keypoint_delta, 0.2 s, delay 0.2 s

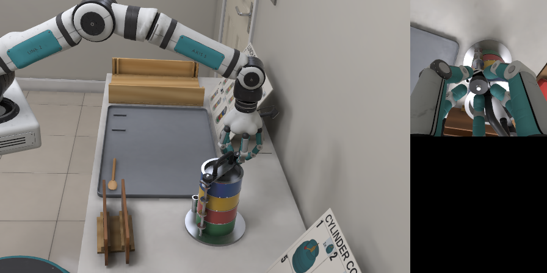R 167 777 1156, 0 100 0, -48 0 -88, 37, tips 0 -26 146, 25 -8 146, 16 21 146, -15 22 146, -25 -8 146. Base. Camera 997, 5 53 85, 100 -9 0

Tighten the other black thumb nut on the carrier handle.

R500501500496499494504499508t500504500i497501500m497497500r501497500l503501500
